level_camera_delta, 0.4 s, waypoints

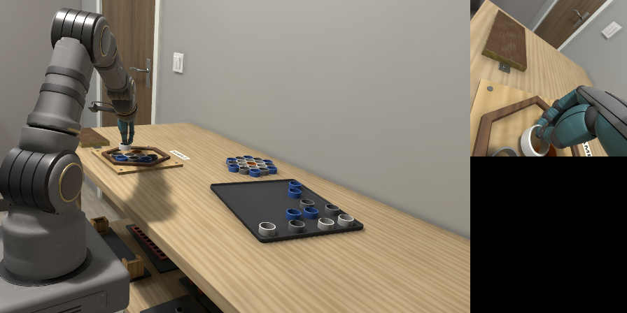R -301 326 1140, -1 100 6, 1 -6 100, 0, tips 13 35 104, 18 45 105, 3 44 105. Base. Camera 374, 3 28 96, 100 -10 0

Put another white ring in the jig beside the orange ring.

R498501502501499500500t501508497i499495498m500498500 B500500500
